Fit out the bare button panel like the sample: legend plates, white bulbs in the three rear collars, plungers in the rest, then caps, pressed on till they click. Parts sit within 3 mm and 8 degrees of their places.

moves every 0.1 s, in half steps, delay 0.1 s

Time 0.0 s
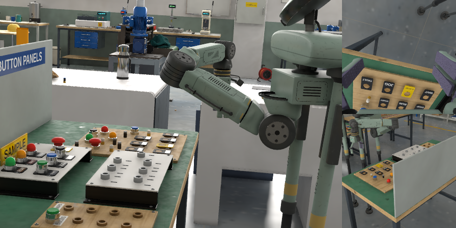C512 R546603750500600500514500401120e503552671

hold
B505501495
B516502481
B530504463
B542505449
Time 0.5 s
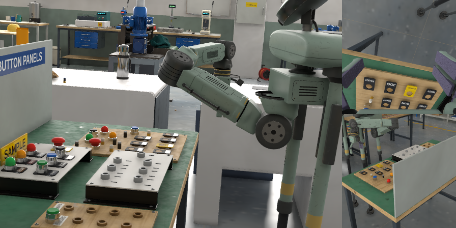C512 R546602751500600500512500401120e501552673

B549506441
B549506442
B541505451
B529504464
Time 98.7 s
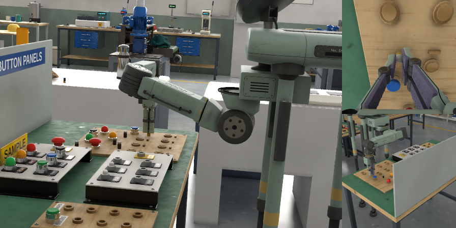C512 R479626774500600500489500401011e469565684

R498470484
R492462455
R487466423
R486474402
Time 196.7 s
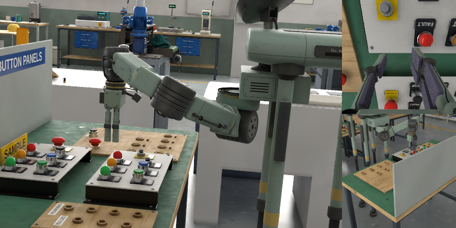C512 R455607665500600499488499401046e498560591

R467514600
R467514600
R468514602
R468514602
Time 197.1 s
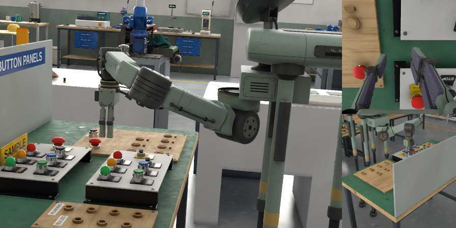C512 R447610690500600499488499401046e483558608

R467514600
R466514601
R467516600
R468516602
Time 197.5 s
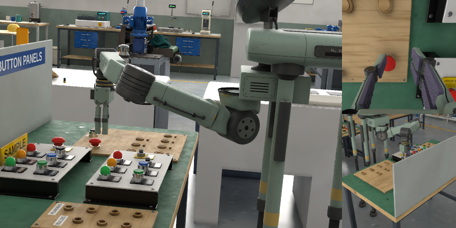C512 R440613712500600499488499401046e472559628

R467514600
R466514599
R466516601
R466516599
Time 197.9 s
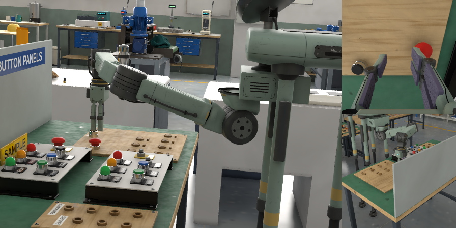C512 R434615731500600499488499401046e466562651

R467516597
R472518584
R480518559
R486514534
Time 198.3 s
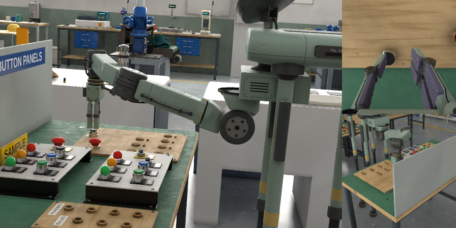C512 R427618753501600499488499401046e466567674

R493506513
hold
hold
R499512498
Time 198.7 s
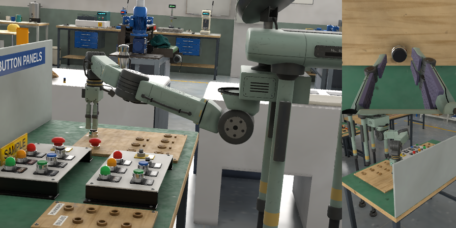C512 R425621759500600499488499401046e467568680

R499524498
R500530500
R500526500
R500514500
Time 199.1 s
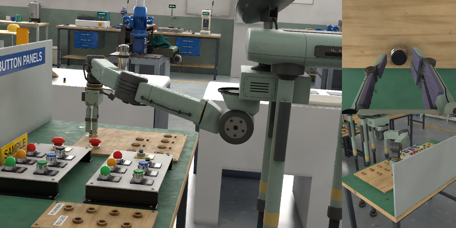C512 R425625759500600500488500401046e466570679

hold
hold
R500500500502500499460
R500500500502500499460
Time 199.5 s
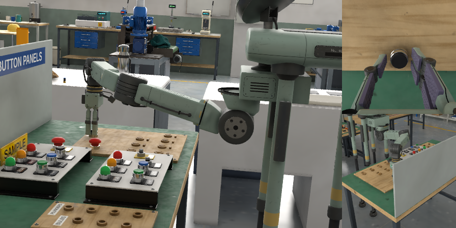C512 R425626759500600500488500401046e466571679

R500500500500500500460
R500500500500500500460
hold
hold
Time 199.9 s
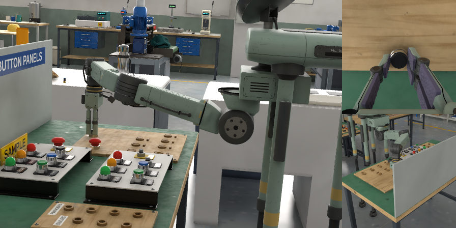C512 R425626759500600500488500401031e466571679

hold
hold
R500498500
R500488500
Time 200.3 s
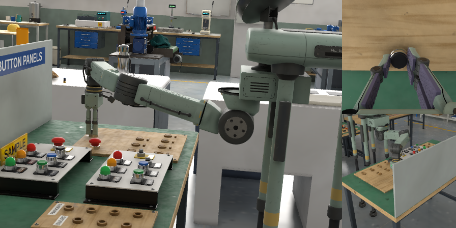C512 R425626759500600500488500401031e466571679

R502476496
R514466476
R525460452
R535466429
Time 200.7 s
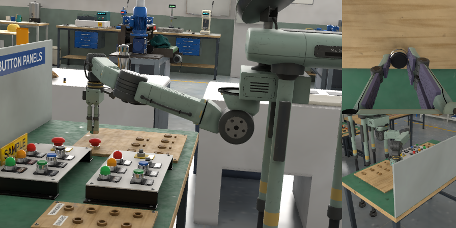C512 R427621756500600500488500401031e466569676

R544474414e500466398
R549482407
R549486407
R549488405
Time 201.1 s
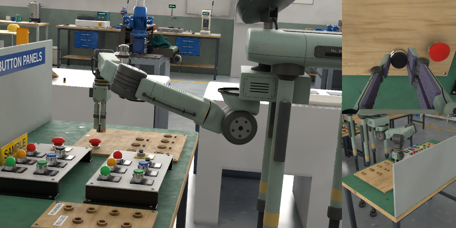C512 R436616738499600501488501401031e466562655

R549488405
R548488406
R548490406
R549488407
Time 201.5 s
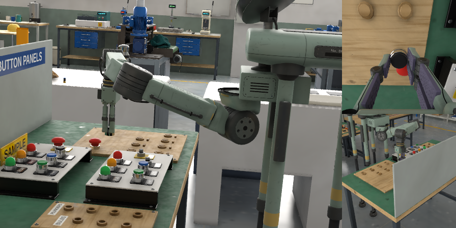C512 R447613717499600501488501401031e471558632

R549488407
R549488407
R549488405
R549488405e564498413
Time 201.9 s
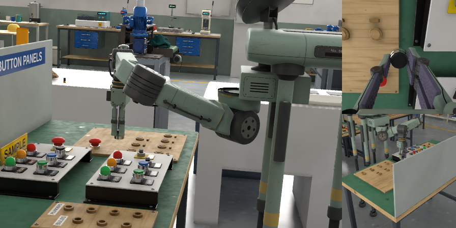C512 R457611697499600501488501401031e480557612

R548488406
R546488407
R549490407
R549490405
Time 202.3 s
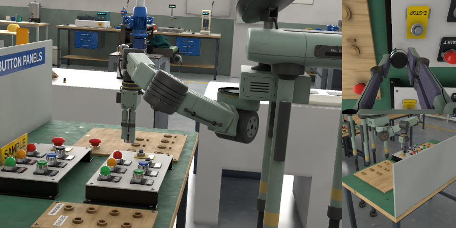C512 R468608677499600501488501401031e495558594

R549490407
R548492409
R548498409e609514447
R539512423e607498461
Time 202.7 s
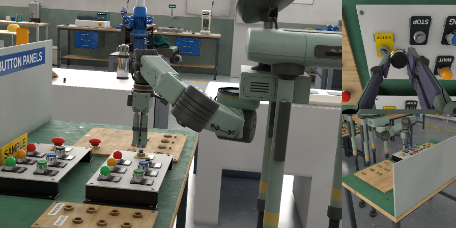C512 R478606657500600501488501401031e514565579

R529522444e580508472
R515528470
R504526489
R499516498
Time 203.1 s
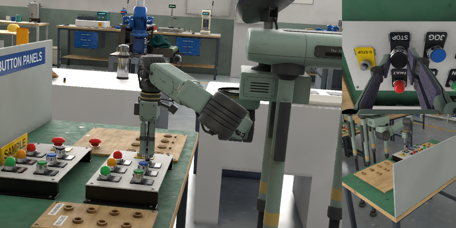C512 R484611647500600501488501401031e531567572

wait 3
R500500500
R500502500
R500506500
R500508500
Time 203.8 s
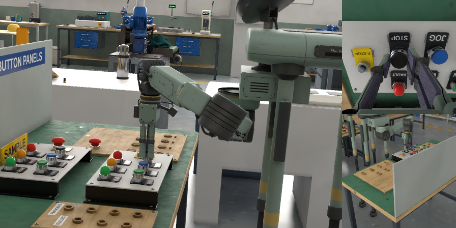C512 R483613647500600500488500401031e531568572

R500508500
R500506500
R500506500
hold
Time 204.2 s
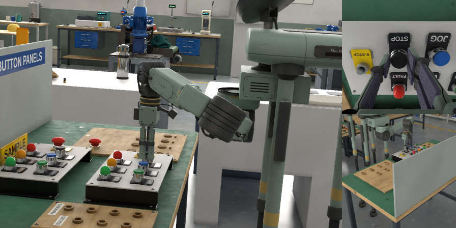C512 R483614647500600500488500401031e531569571

hold
hold
R500506500
R500514500
R500516500
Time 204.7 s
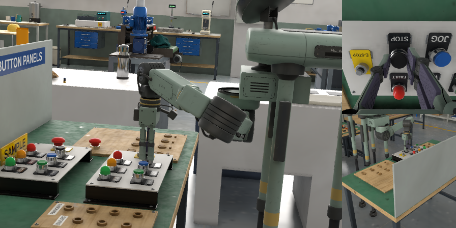C512 R483615647500600500488500401031e531570571

R500514500
R500518500
R500520500
R500522500
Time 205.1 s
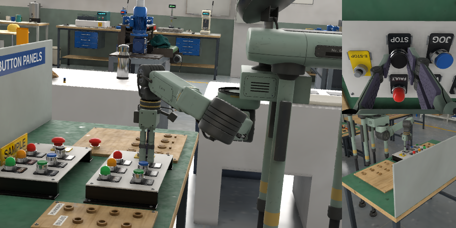C512 R483617647500600500488500401031e531571571

R500520500
R500514500
R500508500
R500504500
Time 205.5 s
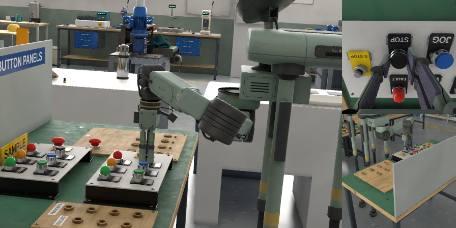C512 R483617647500600500488500401031e531571571

R500502500
hold
hold
R500502500500500500525
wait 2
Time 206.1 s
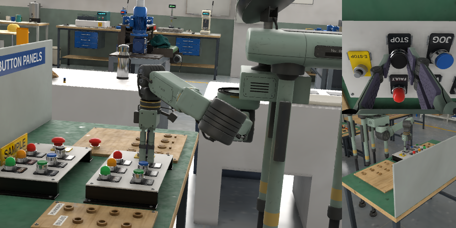C512 R483617647500600500488500401032e531571571

R500500500
hold
hold
hold
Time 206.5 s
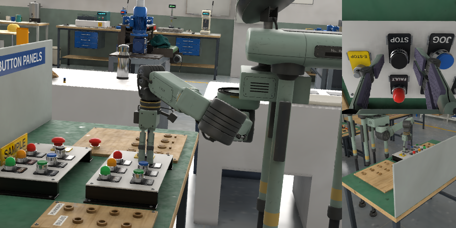C512 R483617647500600500488500401056e531571571

hold
R500490500
R500474500
R492462512
R478458530e462458523
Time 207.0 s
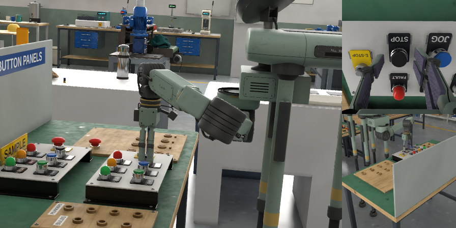C512 R483614647500600500488500401056e531570571

R461468551
R451488570
R444502580
R441508583
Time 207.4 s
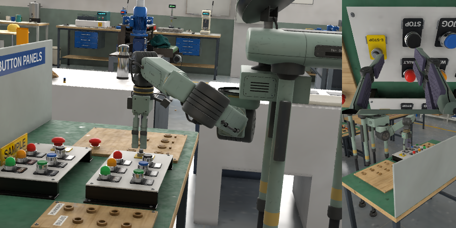C512 R476608657500600500488500401056e518561578

R441512583
R441514583
R439514581e413516567
R441514580e415524573
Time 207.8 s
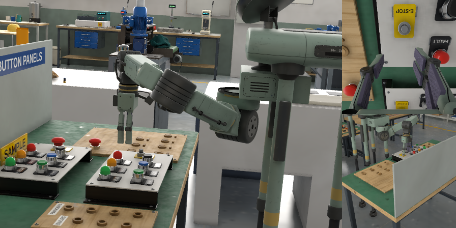C512 R463610675501600500488500401056e498557592

R441516583e426514574
R441514583e437504578
R441514583
R441514583
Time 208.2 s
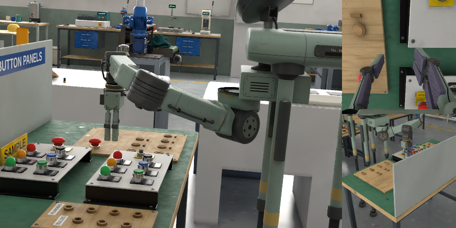C512 R452613691501600500488500401056e481560609

R443514579
R443516579
R451518567
R465518549
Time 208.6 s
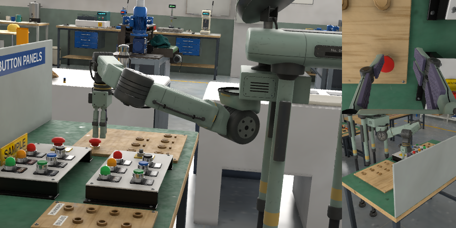C512 R438616711501600500488500401056e471562627

R480512526
R490506510
hold
hold
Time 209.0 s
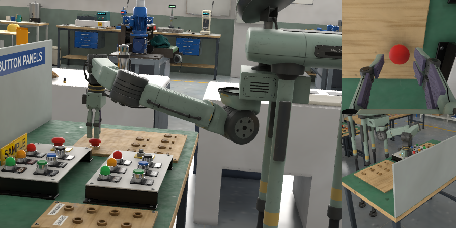C512 R433618718500600500488500401056e468564635

hold
R500514500
R500528500
R500534497
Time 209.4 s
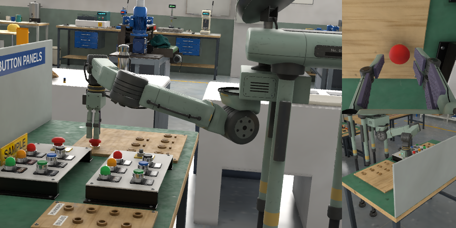C512 R433620718500600500488500401056e468564635

R500530497
R500520500
hold
hold
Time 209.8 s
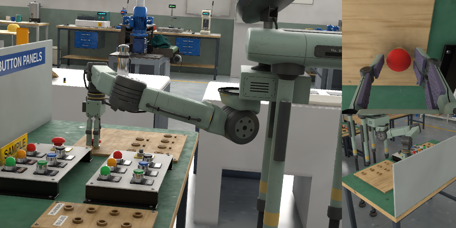C512 R432626718500600500488500401056e467567634

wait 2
R500500500500498500460
R500500500500498500460
R500500500500500500460
R500500500500502500460
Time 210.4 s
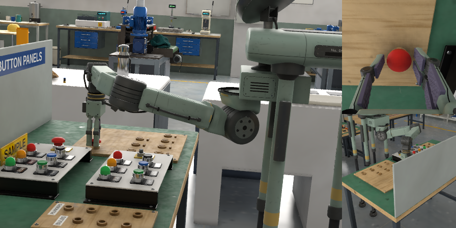C512 R433626718500600500489500401055e467567634

R500500500500500500460
R500500500500500500490
R500500500500500500490
R500500500500500500490
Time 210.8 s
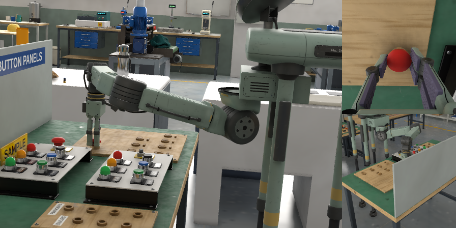C512 R433626718500600500489500401042e467567634

R500498500
R500488500
R503476498
R519468479
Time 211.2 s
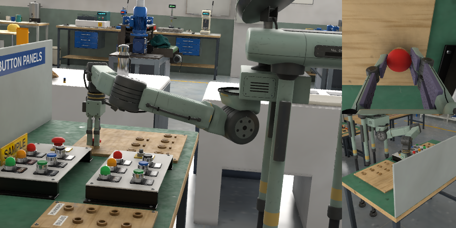C512 R433625718500600500489500401042e467567634

R537464460
R551466442
R561468432499500498500
R564474429
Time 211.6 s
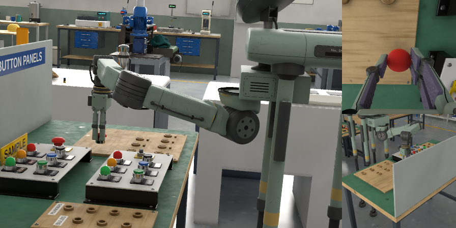C512 R440618710499600501489501401042e472562625

R565476431
R567476427
R567476427
R567476427
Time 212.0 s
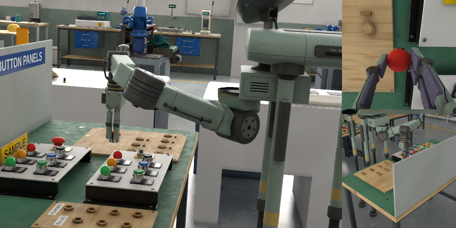C512 R454612695499600500489500401042e482559609

R567478427
R568480425e571498431
R565486428
R554502442
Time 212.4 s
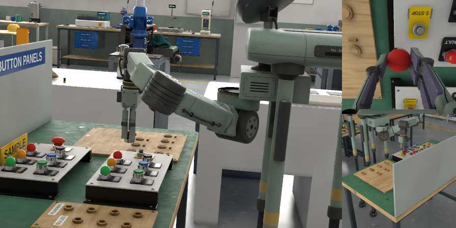C512 R468607679499600500489500401042e496559593

R539516456
R521524475
R507524492
R500516500
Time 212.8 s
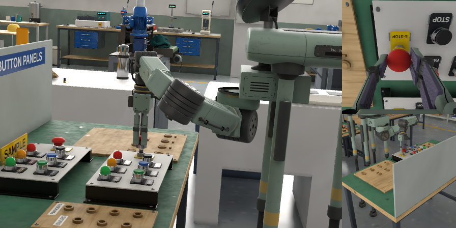C512 R477610669500600500489500401042e505563584

hold
hold
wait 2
R500502500
R500506500
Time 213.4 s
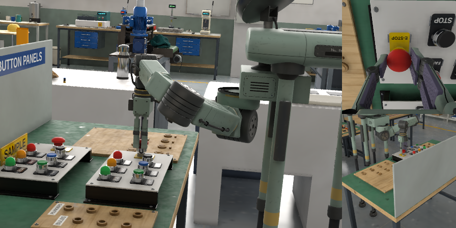C512 R477612669500600500489500401042e505564584

R500508500
R500508500
R500508500
R500506500
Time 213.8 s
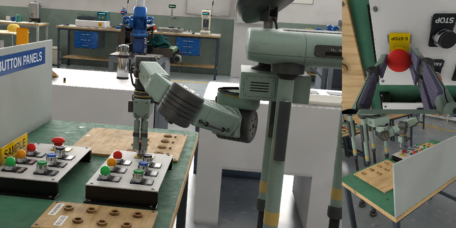C512 R477613669500600500489500401042e505564584

hold
hold
hold
R499506498
R499514498
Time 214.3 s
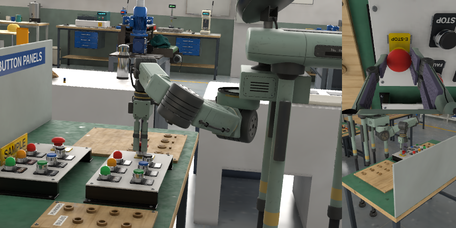C512 R477614669500600500489500401042e505565584

R500516500
R501514502
R500516500
R500520500
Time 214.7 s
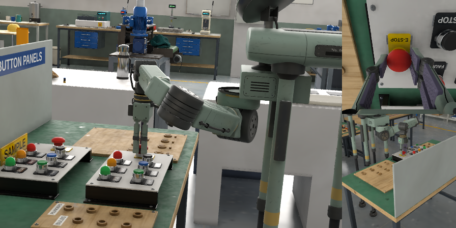C512 R477616669500600500489500401042e505566583

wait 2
R500514500
R500508500
R500504500
R500502500
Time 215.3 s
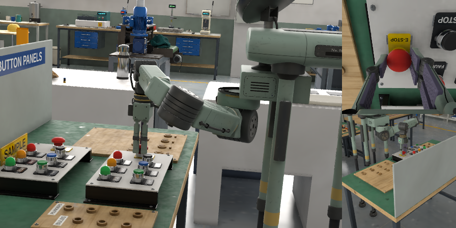C512 R477616669500600500489500401042e505566583

R500500500
hold
hold
R500500500500500500514
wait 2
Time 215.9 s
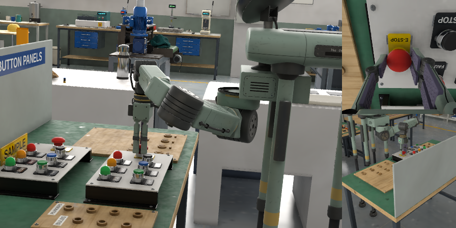C512 R477616669500600500489500401046e505566583

hold
hold
hold
R500490500
R500472500
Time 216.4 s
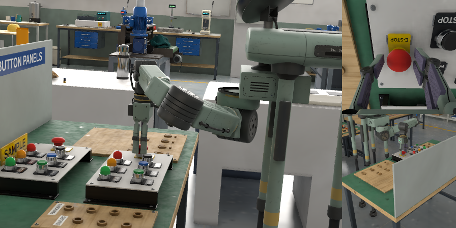C512 R477616669500600500489500401056e505566583

R500448500e506472508
R500426500e509462511
R500416500e507460512
R500414500
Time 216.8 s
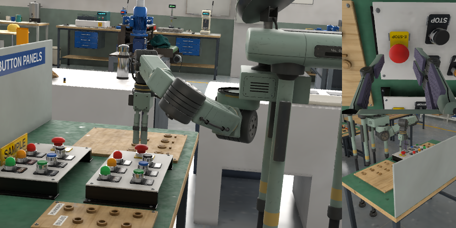C512 R477605669500600500489500401056e506561585

R500426500
R501446502
R501468502
hold
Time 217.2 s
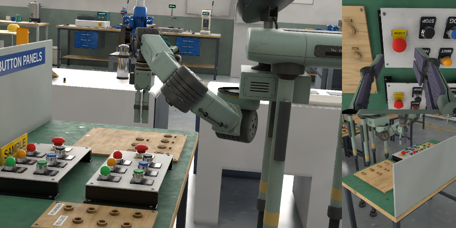C512 R477590669500600500489500401056e507554587

R500498500
hold
hold
hold
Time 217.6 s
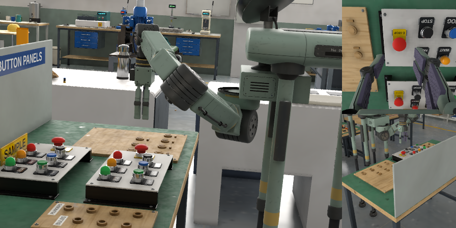C512 R477588669500600500489500401056e507553588

hold
hold
hold
hold
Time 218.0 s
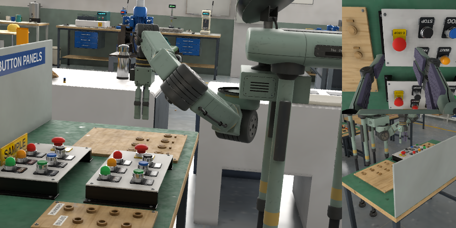C512 R477588669500600500489500401056e507553588

hold
hold
hold
hold
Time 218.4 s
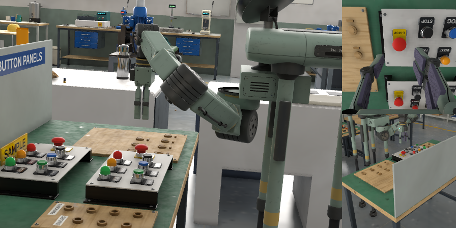C512 R477588669500600500489500401056e507553588

done
